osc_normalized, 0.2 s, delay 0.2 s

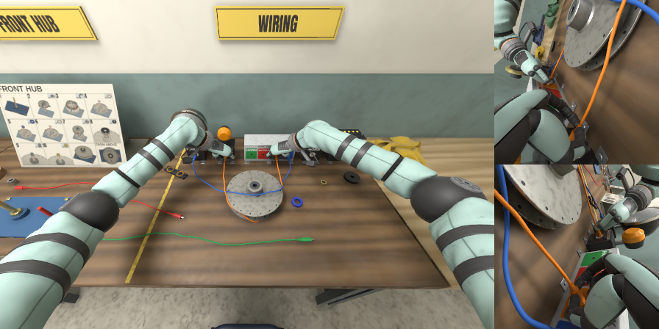R 682 -113 28, 42 -3 -91, 11 99 1, 0, tips 13 30 89, 16 47 92, 5 38 52. L 671 84 29, 37 -1 -93, 4 100 0, 0, tips 15 -32 90, 16 -44 92, 6 -38 52. Base. Head 0 31. Camera 202 -1 466, 71 0 -70, 0 -100 0

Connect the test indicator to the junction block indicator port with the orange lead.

[-0.001, -0.003, 0.003, 0.000, 0.000, 0.000, 0.96, -0.006, -0.033, 0.013, -0.004, 0.036, 0.015, 0.000, 0.000, 0.000, -0.001, 0.004, 0.001, 0.000, 0.000, 0.000, 0.80, -0.010, 0.094, 0.040, -0.018, -0.104, 0.036, -0.003, 0.008, 0.025, 0.000, 0.000, 0.000, 0.000, 0.000]
